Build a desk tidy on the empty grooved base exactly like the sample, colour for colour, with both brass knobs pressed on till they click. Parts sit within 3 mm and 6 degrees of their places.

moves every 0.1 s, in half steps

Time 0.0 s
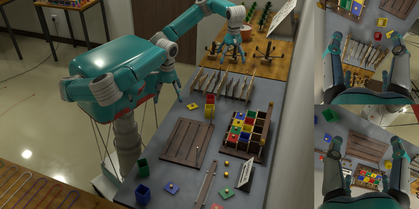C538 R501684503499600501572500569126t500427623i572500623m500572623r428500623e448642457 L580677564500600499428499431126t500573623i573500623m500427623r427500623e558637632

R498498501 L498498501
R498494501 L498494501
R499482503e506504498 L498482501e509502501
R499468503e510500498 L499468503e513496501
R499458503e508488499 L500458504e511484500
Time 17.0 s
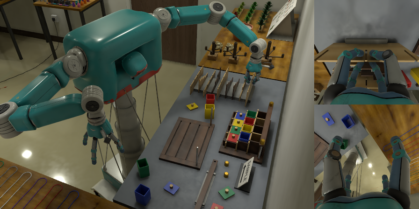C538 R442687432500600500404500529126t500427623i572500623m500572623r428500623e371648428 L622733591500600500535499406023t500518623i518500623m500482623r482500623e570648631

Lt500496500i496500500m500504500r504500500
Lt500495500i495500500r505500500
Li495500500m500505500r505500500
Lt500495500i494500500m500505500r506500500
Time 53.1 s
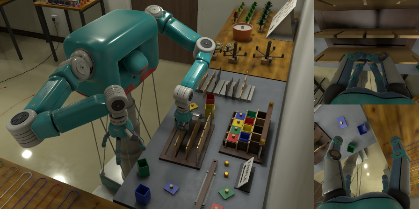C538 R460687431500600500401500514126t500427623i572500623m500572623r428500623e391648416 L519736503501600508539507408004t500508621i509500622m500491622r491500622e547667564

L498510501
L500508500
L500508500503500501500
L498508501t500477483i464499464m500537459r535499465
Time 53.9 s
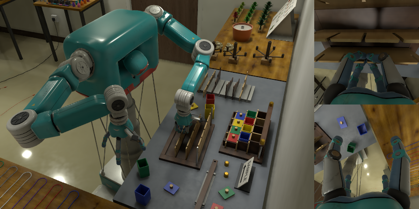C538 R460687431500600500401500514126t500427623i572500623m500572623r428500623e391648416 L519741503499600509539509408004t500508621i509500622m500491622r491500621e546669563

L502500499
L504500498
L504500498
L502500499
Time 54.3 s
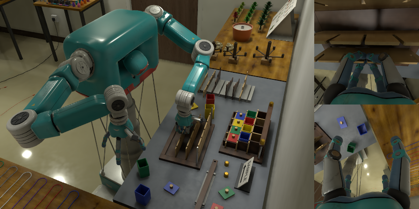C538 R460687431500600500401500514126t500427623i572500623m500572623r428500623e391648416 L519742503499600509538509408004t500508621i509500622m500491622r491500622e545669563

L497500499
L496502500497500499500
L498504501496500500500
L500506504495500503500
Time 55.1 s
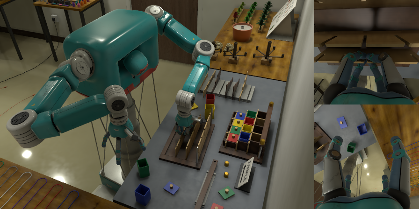C538 R460687431500600500401500514126t500427623i572500623m500572623r428500623e391648416 L519744503498600505538505408004t500508621i509500622m500491622r491500621e546671565

Lt500501500i499500500m500501500r501500500
Lt500501500i501500500m500499500r499500500
Lt500502500i503500500m500497500r497500500
Lt500503500i504500500m500497500r497500500
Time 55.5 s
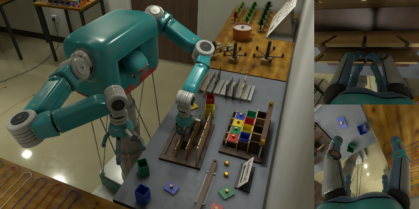C538 R460687431500600500401500514126t500427623i572500623m500572623r428500623e391648416 L519744503498600505538505408010t500511622i511500622m500488623r488500622e547671565

hold
Lt500502500i503500500m500498500r498500500
Li501500500
hold
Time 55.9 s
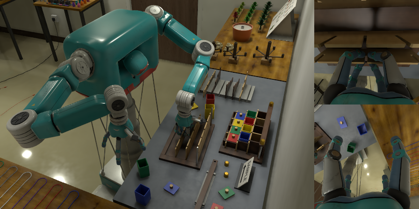C538 R460687431500600500401500514126t500427623i572500623m500572623r428500623e391648416 L519745503498600505538505408014t500513622i514500622m500486623r487500622e546671565

Lt500501500i501500500m500498500r499500500
Lt500502501i502500501m500498500r498500501
Lt500503501m500498500r498500501
Li502500501r498500501
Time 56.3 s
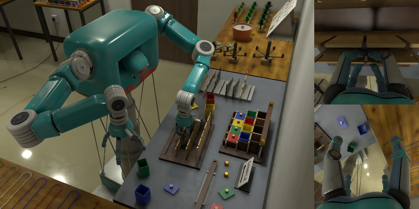C538 R460687431500600500401500514126t500427623i572500623m500572623r428500623e391648416 L519744503498600505538505408018t500515623i515500623m500484623r485500623e546671565

hold
hold
L498492501t500502500i503500500m500498500r497500500
L498484501t500504500i504500500m500496500r496500500
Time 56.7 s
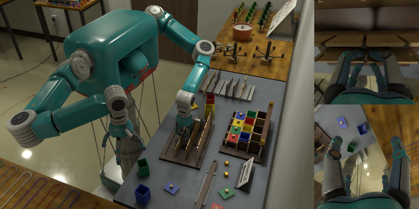C538 R460687431500600500401500514126t500427623i572500623m500572623r428500623e391648416 L519744503498600505538505408021t500517623i517500623m500483623r483500623e546671565

L500472500r496500500
L501464502
L504458514
L512460530
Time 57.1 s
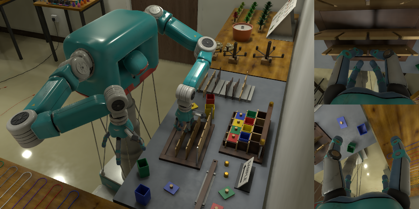C538 R460687431500600500401500514126t500427623i572500623m500572623r428500623e391648416 L520736505498600505538505408027t500520623i520500623m500480623r480500623e549667567

L522470554
L533480577i499500500
L541488598499502498500t500494498i491500496m500509497r509500496
L545492607t500498500i498500500m500502500r502500500
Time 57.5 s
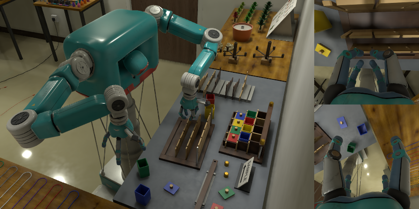C538 R460687431500600500401500514126t500427623i572500623m500572623r428500623e391648416 L528733523499600504538504407021t500518622i516500622m500483622r483500622e558664581

L547494611t500493497i489500495m500510495r511500495
L547494611498500501500t500502501i502500501m500498501r497500501
L545494612498502501500i503500502m500497502r497500502
L544494610t500503502i506500503m500495503e511464614
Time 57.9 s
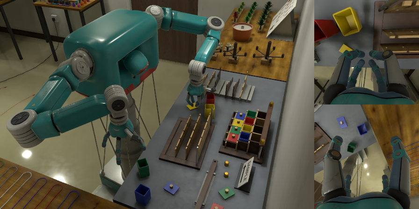C538 R460687431500600500401500514126t500427623i572500623m500572623r428500623e391648416 L538732547498600503537503407021t500518622i516500622m500484622r483500622e565659607

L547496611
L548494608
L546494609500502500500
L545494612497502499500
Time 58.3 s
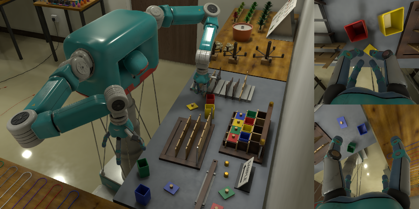C538 R460687431500600501401500514126t500427623i572500623m500572623r428500623e391648416 L547731568499600502536503407023t500518623i518500623m500482623r482500623e562651632

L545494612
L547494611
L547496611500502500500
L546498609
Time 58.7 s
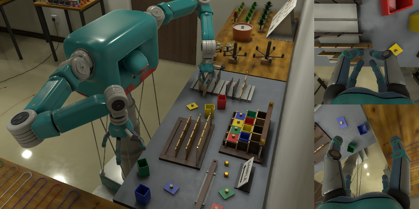C538 R460687431500600500401500514126t500427623i572500623m500572623r428500623e391648416 L557730592499600501535501406023t500518623i518500623m500482623r482500623e552640654

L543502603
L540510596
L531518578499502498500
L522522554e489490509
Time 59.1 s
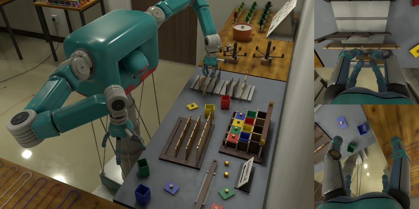C538 R460687431500600500401500514126t500427623i572500623m500572623r428500623e391648416 L566734614500600500535501406023t500518623i518500623m500482623r482500623e544634664

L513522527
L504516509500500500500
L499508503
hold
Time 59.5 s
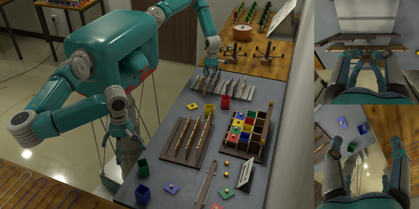C538 R460687431500600500401500514126t500427623i572500623m500572623r428500623e391648416 L567737616500600500534501406023t500518623i518500623m500482623r482500623e544634664

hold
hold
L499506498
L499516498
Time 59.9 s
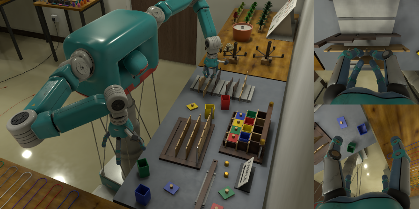C538 R460687431500600500401500514126t500427623i572500623m500572623r428500623e391648416 L567738616500600500534501406023t500518623i518500623m500482623r482500623e544635663

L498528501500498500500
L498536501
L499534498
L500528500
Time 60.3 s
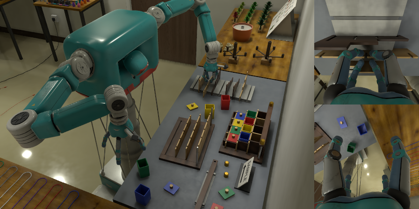C538 R460687431500600500401500514126t500427623i572500623m500572623r428500623e391648416 L567745616499600501535501406023t500518623i518500623m500482623r482500623e546639661

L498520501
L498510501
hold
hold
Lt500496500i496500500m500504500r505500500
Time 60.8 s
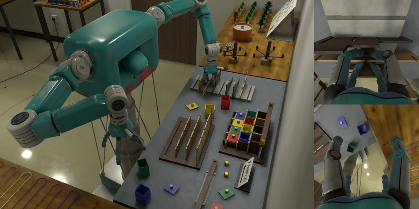C538 R460687431500600500401500514126t500427623i572500623m500572623r428500623e391648416 L567748616500600500535501406023t500518623i518500623m500482623r482500623e547642661

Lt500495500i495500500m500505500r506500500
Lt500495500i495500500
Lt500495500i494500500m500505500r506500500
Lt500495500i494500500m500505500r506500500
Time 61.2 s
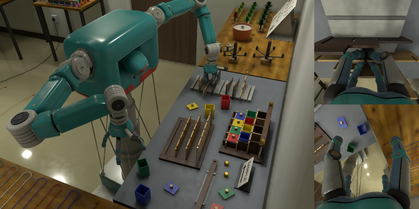C538 R460687431500600500401500514126t500427623i572500623m500572623r428500623e391648416 L567748616500600500535501406014t500513623i514500623m500486623r487500624e547642661

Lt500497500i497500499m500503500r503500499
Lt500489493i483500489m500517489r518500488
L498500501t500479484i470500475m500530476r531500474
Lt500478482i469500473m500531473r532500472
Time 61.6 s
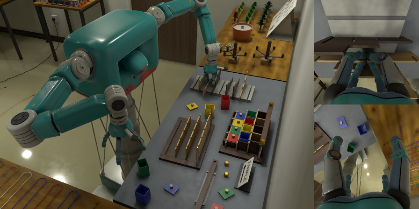C538 R460687431500600500401500514126t500427623i572500623m500572623r428500623e391648416 L567748616500600500535501406006t500509622i509500622m500490622r491500623e547642661

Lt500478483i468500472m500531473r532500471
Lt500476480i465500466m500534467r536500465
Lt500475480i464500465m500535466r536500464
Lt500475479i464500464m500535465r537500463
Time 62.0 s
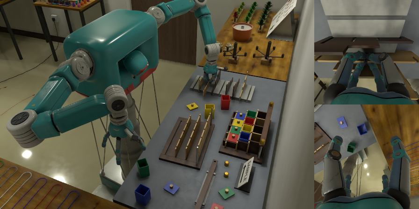C538 R460687431500600500401500514126t500427623i572500623m500572623r428500623e391648416 L567748616500600501535501406004t500508621i509500622m500491622r491500622e547642661

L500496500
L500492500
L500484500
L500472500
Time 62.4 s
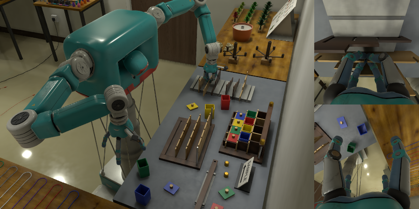C538 R460687431500600500401500514126t500427623i572500623m500572623r428500623e391648416 L567747616500600501535501406004t500508621i509500622m500491622r491500622e547641661

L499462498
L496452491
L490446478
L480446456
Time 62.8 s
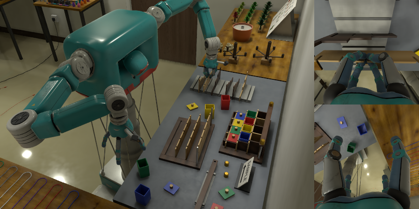C538 R460687431500600500401500514126t500427623i572500623m500572623r428500623e391648416 L566736612500600500535501406004t500508621i509500622m500491622r491500622e545636663

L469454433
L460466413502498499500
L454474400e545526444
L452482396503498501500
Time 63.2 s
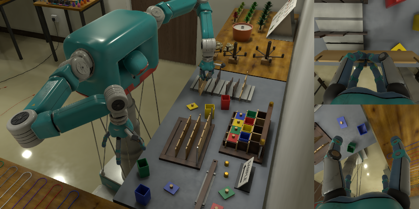C538 R460687431500600500401500514126t500427623i572500623m500572623r428500623e391648416 L557729593500600502536501407004t500508621i509500622m500491622r491500622e551638656

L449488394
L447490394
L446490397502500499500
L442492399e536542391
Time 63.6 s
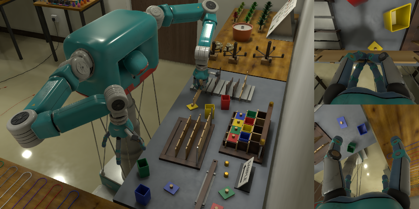C538 R460687431500600500401500514126t500427623i572500623m500572623r428500623e391648416 L545728570500600503536503407004t500508621i509500622m500491622r491500622e561648637

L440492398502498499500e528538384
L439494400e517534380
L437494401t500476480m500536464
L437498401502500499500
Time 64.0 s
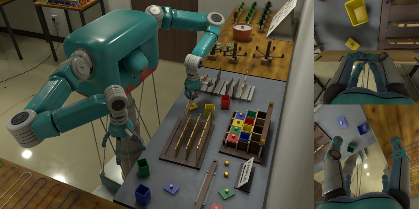C538 R460687431500600500401500514126t500427623i572500623m500572623r428500623e391648416 L534727551500600504537504407004t500508621i509500622m500491622r491500622e565655611

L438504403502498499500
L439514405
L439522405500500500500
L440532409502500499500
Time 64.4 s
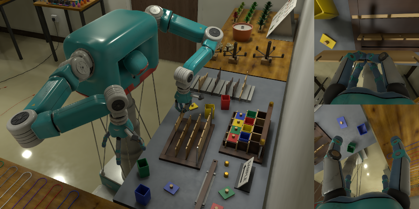C538 R460687431500600500401500514126t500427623i572500623m500572623r428500623e391648416 L521730529500600506538505408004t500508621i509500622m500491622r491500622e560663585

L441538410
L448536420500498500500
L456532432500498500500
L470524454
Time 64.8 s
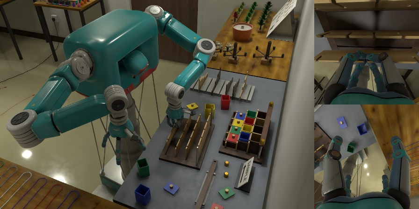C538 R460687431500600500401500514126t500427623i572500623m500572623r428500623e391648416 L509740511500600508539507408004t500508621i509500622m500491622r491500622e548670567

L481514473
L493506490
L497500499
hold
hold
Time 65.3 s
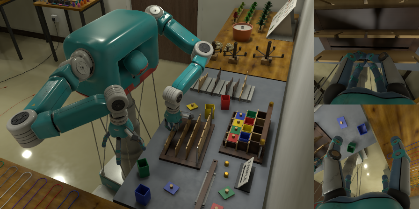C538 R460687431500600500401500514126t500427623i572500623m500572623r428500623e391648416 L507741508500600507539507408004t500508621i509500622m500491622r491500622e545671564

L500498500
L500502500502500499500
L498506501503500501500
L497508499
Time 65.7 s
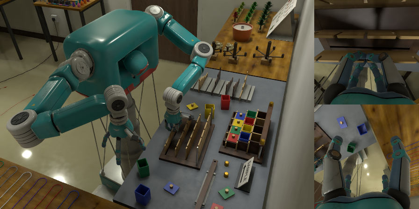C538 R460687431500600500401500514126t500427623i572500623m500572623r428500623e391648416 L507742508500600508539508408004t500508621i509500622m500491622r491500622e544672563

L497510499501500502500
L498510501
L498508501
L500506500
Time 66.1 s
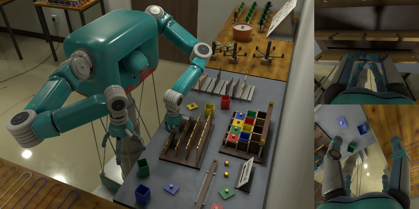C538 R460687431500600500401500514126t500427623i572500623m500572623r428500623e391648416 L507745508499600509539508408004t500508621i509500622m500491622r491500622e544673563

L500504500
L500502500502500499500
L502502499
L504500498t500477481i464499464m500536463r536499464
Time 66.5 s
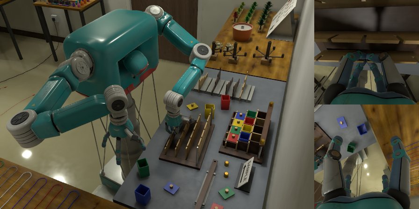C538 R460687431500600500401500514126t500427623i572500623m500572623r428500623e391648416 L507746508500600510539509408004t500508621i509500622m500491622r491500622e543674563

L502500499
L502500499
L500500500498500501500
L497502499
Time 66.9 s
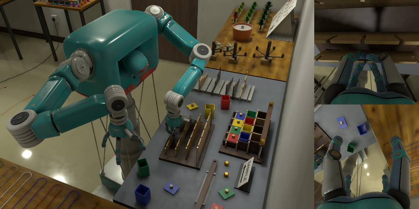C538 R460687431500600500401500514126t500427623i572500623m500572623r428500623e391648416 L508746508499600509539509408004t500508621i509500622m500491622r491500622e543674563

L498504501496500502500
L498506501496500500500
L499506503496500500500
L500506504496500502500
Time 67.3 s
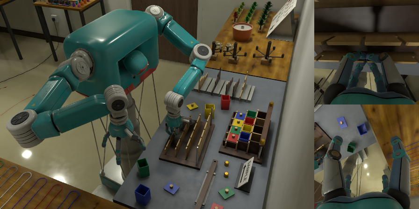C538 R460687431500600500401500514126t500427623i572500623m500572623r428500623e391648416 L508748508498600506539506408004t500508621i509500622m500491622r491500622e543675564

hold
L499502503t500483488i471499477m500529476r529499477
Lt500495497i490500495m500510495r510500495
L498500501t500501500i501500500m500499500r499500500
Lt500502500i502500500m500498500r498500500
Lt500503500i504500500m500497500r497500500
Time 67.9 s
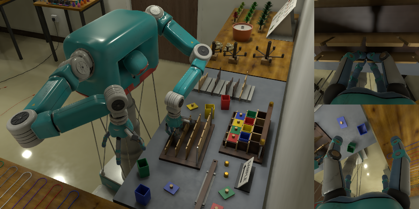C538 R460687431500600500401500514126t500427623i572500623m500572623r428500623e391648416 L508749508498600506539506408009t500511622i511500622m500489622r489500623e544676565

Lm500497500
Lr498500500
hold
hold
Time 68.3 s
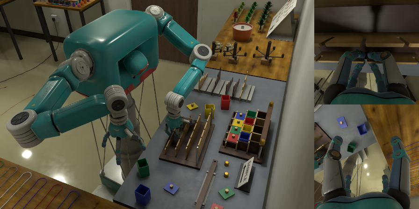C538 R460687431500600500401500514126t500427623i572500623m500572623r428500623e391648416 L508749508498600506539506408013t500512621i513500622m500486622r487500623e544676565

hold
L500492500t500503500i503500500m500498500r497500500
L500484500t500506501i505500500m500496500r495500500
L500470500t500506501i506500500m500495500r494500500
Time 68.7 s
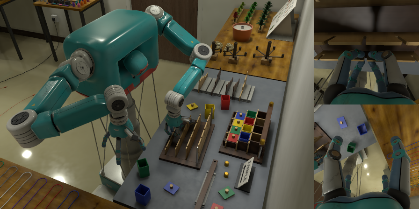C538 R460687431500600500401500514126t500427623i572500623m500572623r428500623e391648416 L508747508498600506539506408019t500516622i516500622m500484622r484500622e544675565

L501458502t500505501i505500501m500495501
L505448511500498500500
L513440523500496500500r498500501
L527430540497492499500
